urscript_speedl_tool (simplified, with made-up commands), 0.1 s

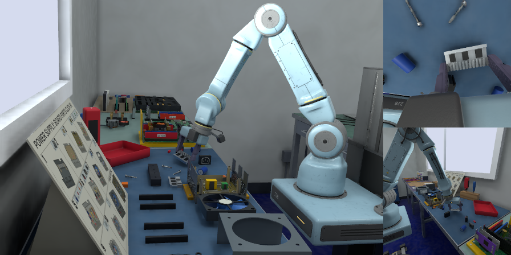R 23 375 1251, -27 96 -4, -66 -15 74, 68. Base. Camera 411, 1 21 98, 100 -6 0

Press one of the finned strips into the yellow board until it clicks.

speedl(in_tool([0.013, 0.006, -0.012, -0.11, -0.51, -0.31]), a=5)
rq_move(46)
set_base([0.000, 0.000, 0.00])
